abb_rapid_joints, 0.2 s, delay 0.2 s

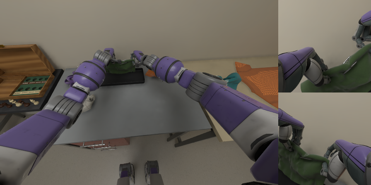R joints 82 16 -72 51 29 -11 56, 732 -6 910, 39 44 -81, 86 13 49, 0, tips 17 37 107, 21 50 108, 6 45 63, -10 43 56. L joints 69 12 -35 62 1 -42 35, 745 129 924, 43 0 -90, -90 0 -43, 8, tips 15 -23 124, 22 -47 124, 4 -45 125, -12 -47 122. Torso joints 465. Base. Head -5 55. Camera 142 -6 1342, 57 -5 -82, -9 -100 0
T_ROB_R: MoveAbsJ [81.5,15.8,-72.3,51.0,28.6,-10.8,55.8], vmax, fine, tool0;
T_ROB_R: g_MoveTo 0.0;
T_ROB_R: Set_thumb [17.0,37.2,106.5];
T_ROB_R: Set_index [20.8,50.3,107.8];
T_ROB_R: Set_middle [6.2,44.8,62.6];
T_ROB_R: Set_ring [-9.8,42.5,55.7];
T_ROB_L: MoveAbsJ [68.7,12.3,-34.5,61.7,1.5,-41.7,35.1], vmax, fine, tool0;
T_ROB_L: g_MoveTo 7.7;
T_ROB_L: Set_thumb [14.8,-23.2,124.4];
T_ROB_L: Set_index [21.9,-46.7,124.4];
T_ROB_L: Set_middle [3.8,-45.2,124.7];
T_ROB_L: Set_ring [-12.3,-47.0,121.8];
Set_torso [465.1];
Set_base [0.0,0.0,0.0];
Set_head [-4.9,54.9];

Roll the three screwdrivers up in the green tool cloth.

T_ROB_R: MoveAbsJ [78.2,14.6,-69.6,48.9,25.4,-8.7,55.2], vmax, fine, tool0;
T_ROB_R: Set_thumb [18.3,43.9,103.5];
T_ROB_R: Set_index [20.8,44.4,104.3];
T_ROB_R: Set_middle [6.2,44.8,63.0];
T_ROB_R: Set_ring [-9.8,42.0,55.8];
T_ROB_L: MoveAbsJ [66.2,12.1,-34.7,60.9,-1.6,-38.6,37.6], vmax, fine, tool0;
T_ROB_L: g_MoveTo 0.0;
T_ROB_L: Set_thumb [15.7,-36.0,121.7];
T_ROB_L: Set_index [20.7,-41.6,122.1];
T_ROB_L: Set_middle [4.2,-43.6,123.9];
T_ROB_L: Set_ring [-12.4,-46.4,121.4];
